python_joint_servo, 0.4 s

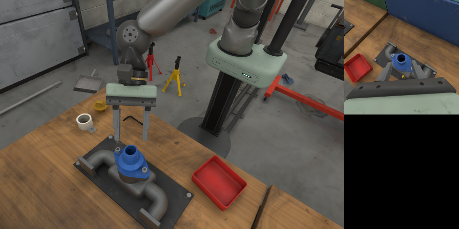R joints -14 48 -33 86 78 49 83, 735 13 185, 49 39 -78, 62 -78 0, 54. Torso joints 593. Base. Camera 944 229 583, -60 -33 -73, -58 81 11
arm.servo_j([-0.240, 0.829, -0.568, 1.499, 1.368, 0.854, 1.441])
arm.gripper.move(0.054)
torso.move(0.593)
base.move(0.000, 0.000, 0.000)

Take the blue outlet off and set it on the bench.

arm.servo_j([-0.236, 0.908, -0.541, 1.433, 1.410, 0.829, 1.440])
